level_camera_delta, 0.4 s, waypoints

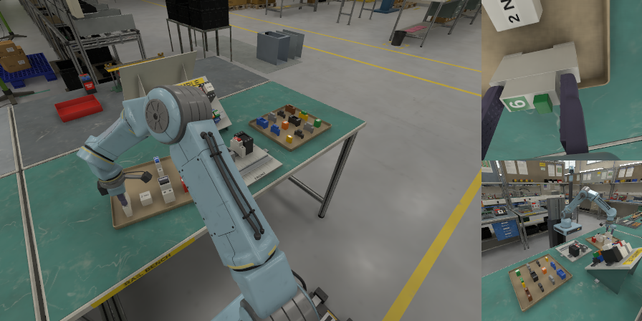R -372 584 474, 0 100 0, 44 0 -90, 52. Base. Camera 653, 0 66 75, 100 0 0

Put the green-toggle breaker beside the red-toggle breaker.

R500494502500500500484 B500501500
